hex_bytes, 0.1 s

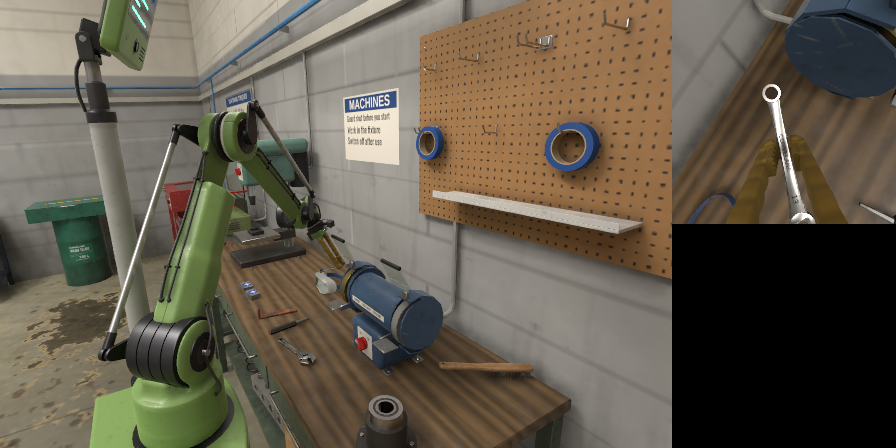R -13 526 1377, 49 87 -6, -35 13 -93, 11. Camera 744, -1 26 97, 100 5 0

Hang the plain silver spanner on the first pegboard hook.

8CB7B072A8388377A2FFF
